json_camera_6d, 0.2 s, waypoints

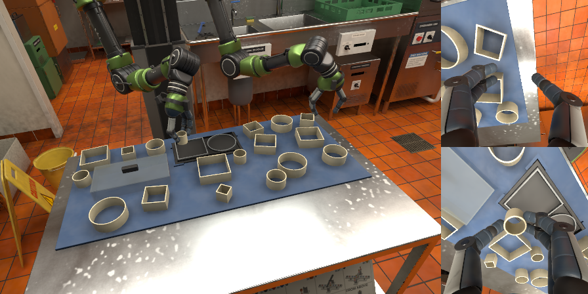R -132 -42 934, 4 81 59, 44 -55 71, 29, tips 0 -24 145, 12 22 146, -12 22 146. L 396 -140 1049, 6 80 59, 100 -2 -7, 57, tips 0 38 145, 12 -36 147, -12 -36 147. Base. Camera 626, -6 -80 -59
{"right": {"position": [-0.132, -0.042, 0.934], "rotation": [-0.896, -0.228, 0.380, 0.441, -0.546, 0.713], "gripper": 0.029, "thumb": [0.000, -0.024, 0.145], "index": [0.012, 0.022, 0.146], "middle": [-0.012, 0.022, 0.146]}, "left": {"position": [0.396, -0.140, 1.049], "rotation": [0.041, -0.596, 0.802, 0.997, -0.023, -0.068], "gripper": 0.057, "thumb": [0.000, 0.038, 0.145], "index": [0.012, -0.036, 0.147], "middle": [-0.012, -0.036, 0.147]}, "base": [0.000, 0.000, 0.000]}

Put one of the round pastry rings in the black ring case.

{"right": {"position": [-0.043, -0.070, 0.976], "rotation": [-0.892, -0.227, 0.390, 0.448, -0.552, 0.703], "gripper": 0.014, "thumb": [0.000, -0.019, 0.144], "index": [0.012, 0.019, 0.145], "middle": [-0.012, 0.019, 0.146]}, "left": {"position": [0.396, -0.140, 1.049], "rotation": [0.055, -0.598, 0.799, 0.997, -0.015, -0.080], "gripper": 0.057, "thumb": [0.000, 0.038, 0.145], "index": [0.012, -0.037, 0.147], "middle": [-0.012, -0.037, 0.147]}, "base": [0.000, 0.000, 0.000]}
